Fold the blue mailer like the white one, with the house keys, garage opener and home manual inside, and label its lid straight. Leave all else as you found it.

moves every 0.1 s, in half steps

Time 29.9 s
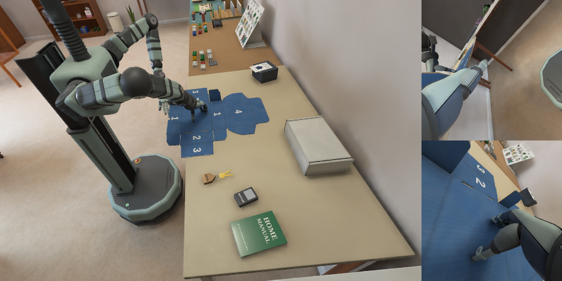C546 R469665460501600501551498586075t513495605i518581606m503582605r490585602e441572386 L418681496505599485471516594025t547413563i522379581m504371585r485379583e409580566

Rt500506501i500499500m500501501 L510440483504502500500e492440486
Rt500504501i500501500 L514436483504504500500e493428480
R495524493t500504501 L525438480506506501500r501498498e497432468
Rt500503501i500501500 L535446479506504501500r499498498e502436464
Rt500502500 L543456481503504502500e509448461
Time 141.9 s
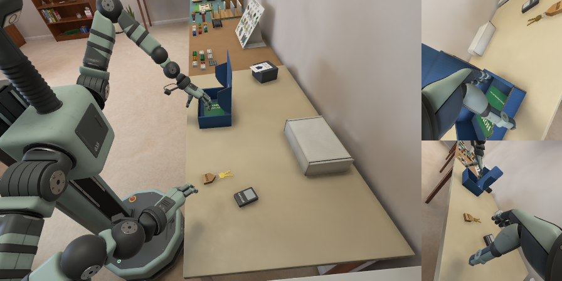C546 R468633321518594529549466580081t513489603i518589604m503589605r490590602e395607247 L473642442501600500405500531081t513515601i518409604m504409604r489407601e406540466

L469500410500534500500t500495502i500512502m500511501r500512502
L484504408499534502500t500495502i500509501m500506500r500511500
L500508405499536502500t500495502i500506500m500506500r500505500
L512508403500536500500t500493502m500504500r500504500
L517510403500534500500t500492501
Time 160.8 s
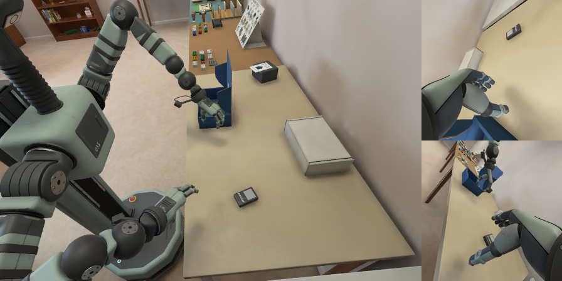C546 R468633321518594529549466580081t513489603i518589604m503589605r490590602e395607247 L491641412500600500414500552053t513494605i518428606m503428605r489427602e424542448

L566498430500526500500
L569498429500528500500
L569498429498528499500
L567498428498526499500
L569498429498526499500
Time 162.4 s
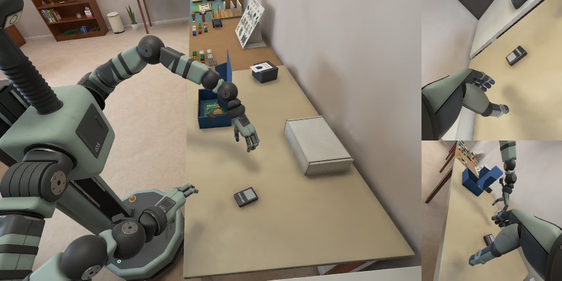C546 R468633321518594530549466580081t513489603i518589604m503589605r490590602e395607247 L520642383500600500440500580053t513494605i518428606m503428605r489427602e445565427

B500500477
B501500459
B501500447
B501500441
B501500442
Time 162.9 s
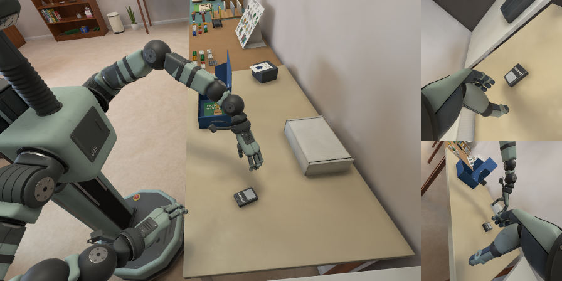C546 R459633305522594526561466572081t513489603i518589604m503589605r490590602e376607244 L520642358500600500453500588053t513494605i518428606m503428605r489427602e453565414

B501501451
B501501466
B500500484
hold
hold
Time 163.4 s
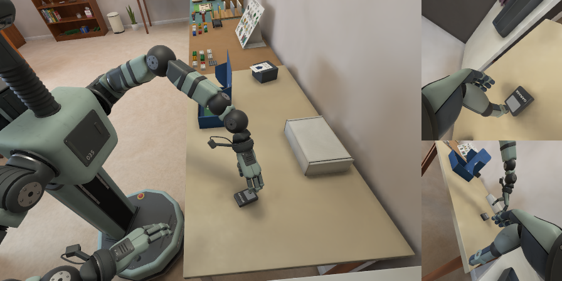C546 R452633295525594524568466565081t513489603i518589604m503589605r490590602e362607243 L518642342500600500463500593053t513494605i518428606m503428605r489427602e457565404

hold
hold
hold
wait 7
L497526501t500502500i500498500m500498501r500498500
L498550499t500506500i500494500m500495501r500495500
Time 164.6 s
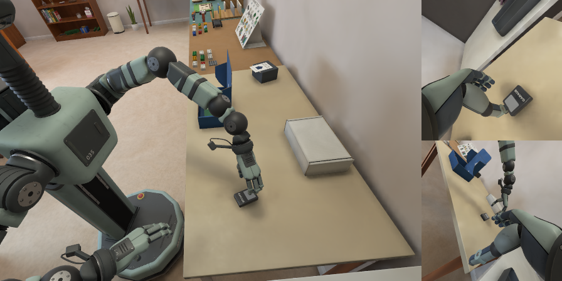C546 R452633295525594524568466565081t513489603i518589604m503589605r490590602e362607243 L518646342500600500463500593055t512494605i518427606m503427605r489426602e458566404

L498538499499500502500t500509500i500491500m500492500r500491500
L499512502t500510500i500491500m500491500r500491500
hold
Lm500496500
hold
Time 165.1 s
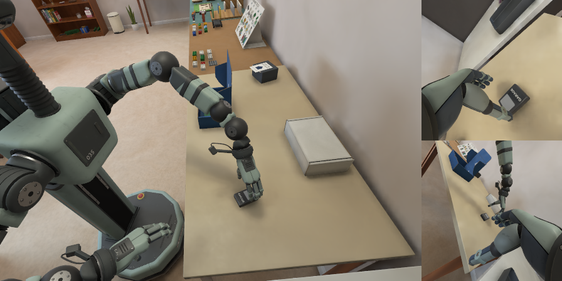C546 R452633295525594524568466565081t513489603i518589604m503589605r490590602e362607243 L518649341500600500463500593077t512505605i518417606m503416606r489416602e459569404

hold
hold
L498496503
hold
L499498502
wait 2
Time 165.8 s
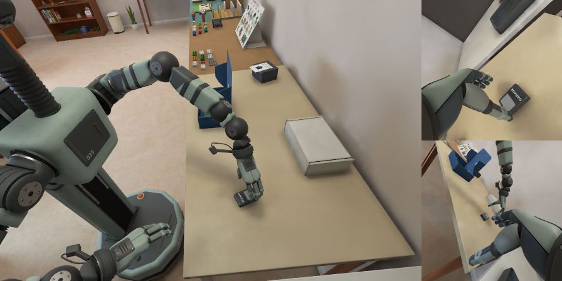C546 R452633295525594524568466565081t513489603i518589604m503589605r490590602e362607243 L518649341500600500463500593077t512505605i518417606m503416606r489416602e459569404

hold
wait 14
L497532505
L495562504500498500500
L496564502500496500500
L499548502
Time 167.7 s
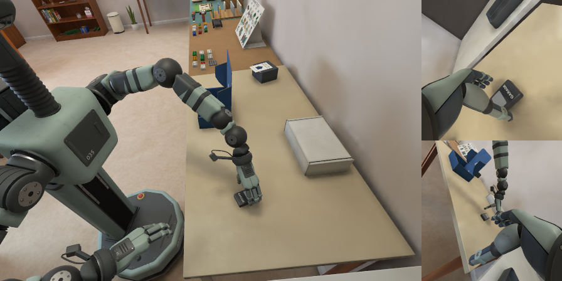C546 R452633295525594524568466565081t513489603i518589604m503589605r490590602e362607243 L518659342500600500462500592077t512505605i518417606m503416606r489416602e461575402

L498540503
L496534502
L497518501
hold
L499498502
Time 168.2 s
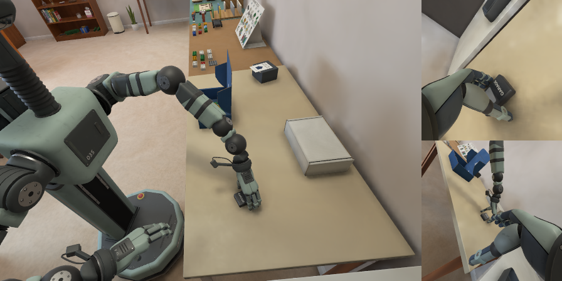C546 R452633295525594524568466565081t513489603i518589604m503589605r490590602e362607243 L518666342500600500461500592077t512505605i518417606m503416606r489416602e462580402

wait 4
Lt500496500i500504500m500504500r500504500
Lt500493500i500507500m500507500r500507500
Lt500490500i500510500m500510500r500510500
Lt500490500i500510500m500511500r500511500
Lt500490500i500510500m500511500r500511500
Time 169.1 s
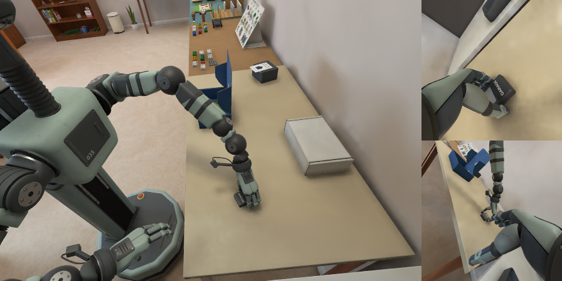C546 R452633295525594524568466565081t513489603i518589604m503589605r490590602e362607243 L518666342500600500461500592054t513494605i518429606m503428606r489428602e462580402

Lt500490500i500510500m500511500r500511500
Lt500491500i500506500m500505500r500505500
Lt500499499i500501499m500500499r500501500
Lt500488499i500505499m500502499r500502499
Lt501478496i500511498m500505498r501503499
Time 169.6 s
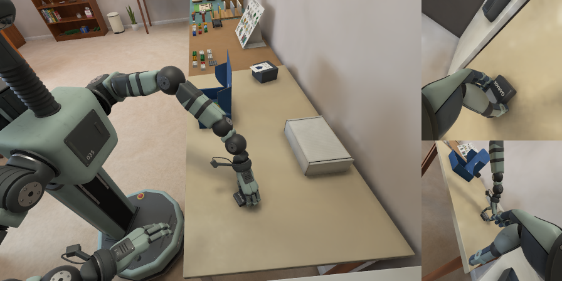C546 R452633295525594524568466565081t513489603i518589604m503589605r490590602e362607243 L518666342500600500461500592046t513492605i518433605m503433605r489433602e462580402

Lt501474495i500513498m500507498
Lt501473494i500516497m501509498
Lm501510498
hold
Lt500474494
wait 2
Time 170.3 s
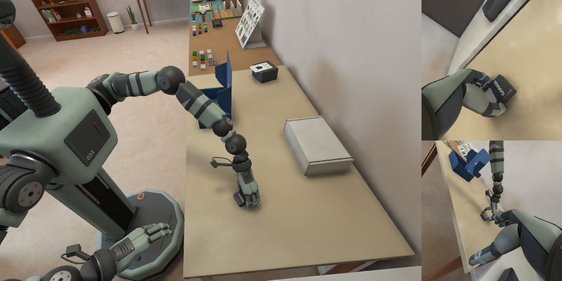C546 R452633295525594524568466565081t513489603i518589604m503589605r490590602e362607243 L518666342500600500461500592045t513490604i518433605m504433605r490433602e462580402

hold
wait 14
L498474503
L495448504
L486428513500496500500
L474424524500490500500
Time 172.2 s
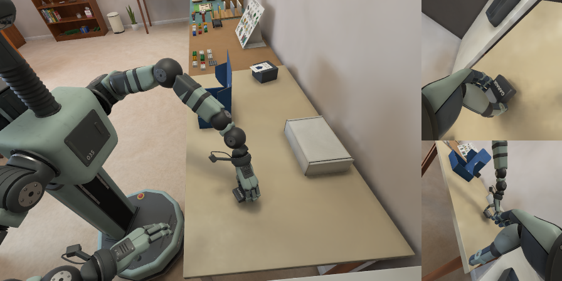C546 R452633295525594524568466565081t513489603i518589604m503589605r490590602e362607243 L517657343500600500460500592045t513490604i518433605m504433605r490433602e460572403

L456442544500480500500
L438468559500470500500
L430480568500466500500
L429482570500466500500e462438545
L429484570500468500500
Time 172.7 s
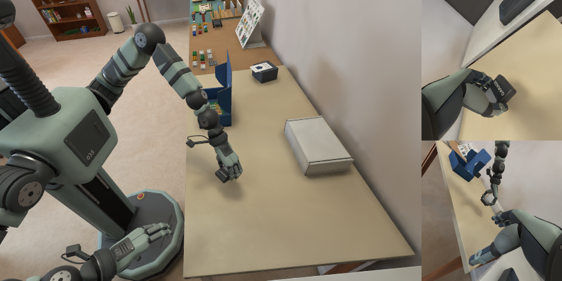C546 R452633295525594524568466565081t513489603i518589604m503589605r490590602e362607243 L501647358500600499437501578045t513490604i518433605m504433605r490433602e450550415

L429484567502468501500
L429484567501466503500
L429484567499466502500
L429484570500468500500
L434486566502470501500
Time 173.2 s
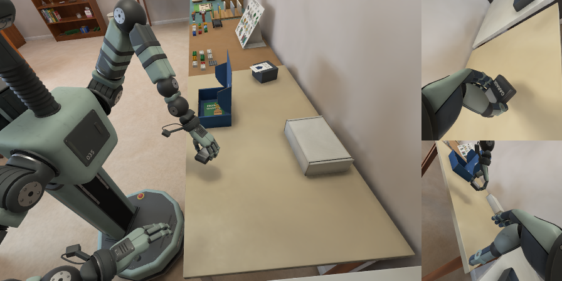C546 R452633295525594524568466565081t513489603i518589604m503589605r490590602e362607243 L482642376500600499416501554045t513490604i518433605m504433605r490433602e436537424

L460490541502482501500
hold
L499500502
hold
L499500502500500500500
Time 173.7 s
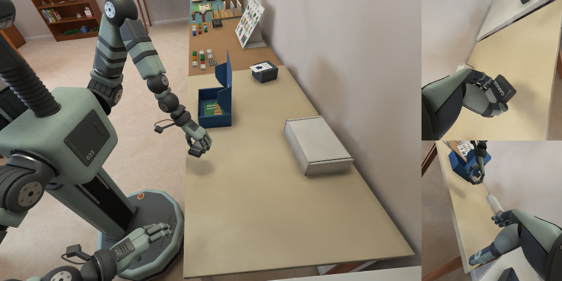C546 R452633295525594524568466565081t513489603i518589604m503589605r490590602e362607243 L477641381500600500412500547045t513490604i518434605m504433605r490433602e432534424

hold
hold
B500502505
B500507516
B500512531
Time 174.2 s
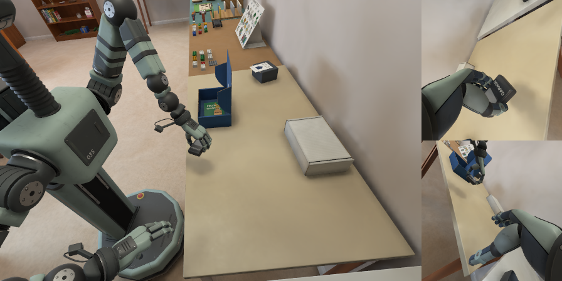C546 R453633298524594525567465566081t513489603i518589604m503589605r490590602e365607244 L477641384500600500411500545045t513490604i518434605m504433605r490433602e432534427

B499518544
B499523555
B498526563
B498528569
B498529572
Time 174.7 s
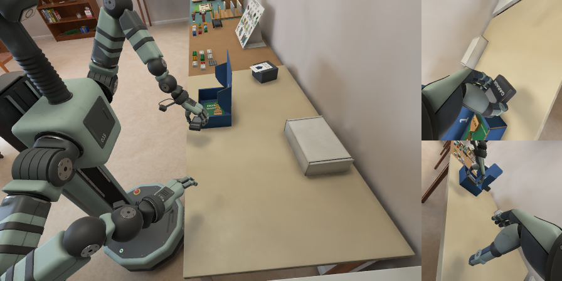C546 R468633332519594529551466579081t513489603i518589604m503589605r490590602e393606260 L473641421500600500403500525045t513490604i518434605m504433605r490433602e419534453

B498529571
L497498501 B498527567
B499524560
B499520550
B499515539
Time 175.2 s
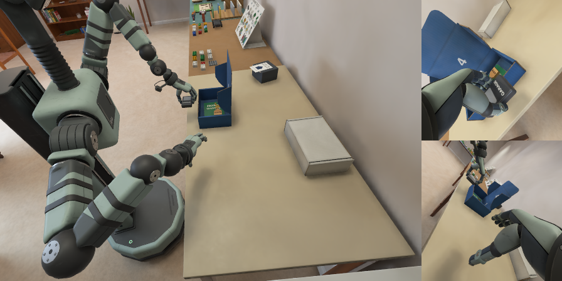C546 R476633372511594532530466589081t513489603i518589604m503589605r490590602e420607284 L459641460500600500400500501045t513490604i518434605m504433605r490433602e399534477

B499510525
B500504511
Lt499473495m500509499
hold
hold
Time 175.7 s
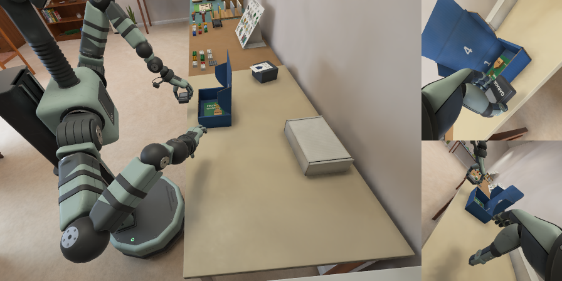C546 R476633379509594533526466590081t513489603i518589604m503589605r490590602e425607289 L455641466500600500400500496045t512491604i518434605m504433605r490433602e394534481

hold
hold
hold
hold
Lt502473494
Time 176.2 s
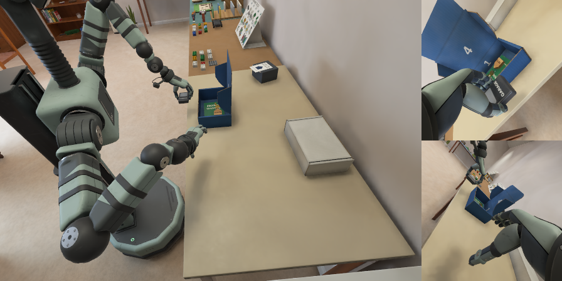C546 R476633379510594533526466590081t513489603i518589604m503589605r490590602e425607289 L455641466500600500400500496045t512491605i518434605m503434606r490433602e394534481

hold
hold
hold
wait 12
Lt503473495m500509498
hold
